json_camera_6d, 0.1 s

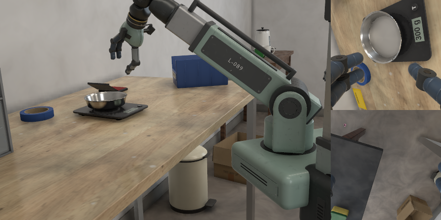R 710 -132 1533, 6 94 34, -99 2 13, 126, tips 0 -75 146, 12 74 147, -12 74 147. L -137 -152 1239, -34 69 64, 56 69 -45, 57, tips 0 38 145, 12 -36 146, -12 -36 146. Camera 1238, -5 -96 -26
{"right": {"position": [0.710, -0.132, 1.533], "rotation": [-0.118, 0.349, -0.930, -0.991, 0.016, 0.132], "gripper": 0.126, "thumb": [0.000, -0.075, 0.146], "index": [0.012, 0.074, 0.147], "middle": [-0.012, 0.074, 0.147]}, "left": {"position": [-0.137, -0.152, 1.239], "rotation": [0.759, -0.206, 0.618, 0.559, 0.694, -0.454], "gripper": 0.057, "thumb": [0.000, 0.038, 0.145], "index": [0.012, -0.036, 0.146], "middle": [-0.012, -0.036, 0.146]}}

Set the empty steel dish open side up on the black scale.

{"done": true}
